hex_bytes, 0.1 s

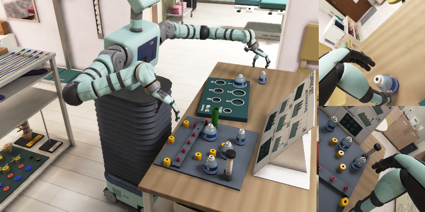R 6 693 1034, 0 100 0, 86 0 -51, 81, tips 13 -10 103, 18 89 104, 3 90 105. L 579 802 1693, -1 100 0, -98 -1 22, 60, tips 13 -3 105, 20 -75 105, 5 -75 105. Base. Camera 925, -2 53 85, 100 3 0

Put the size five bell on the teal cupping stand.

8008008008008008000008008008008008008008008008007BD7A582F7F87F684D5A0800800800800800800800800800800800800
